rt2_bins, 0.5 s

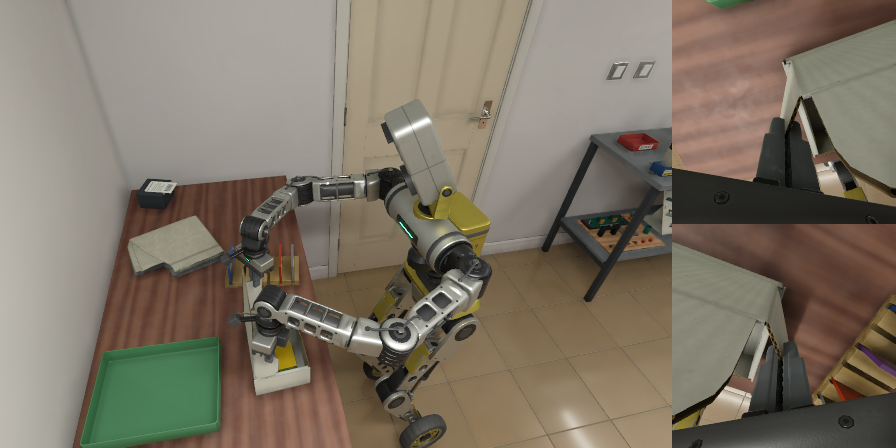R 545 -103 195, 7 -1 -100, 45 -89 4, 2. L 572 158 195, 7 -1 -100, -62 -78 -4, 2. Base. Camera 682 787 1159, -31 -70 -64, -93 38 3

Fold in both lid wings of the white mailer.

0 125 141 128 134 129 53 254 122 117 127 124 128 201 255 128 128 128
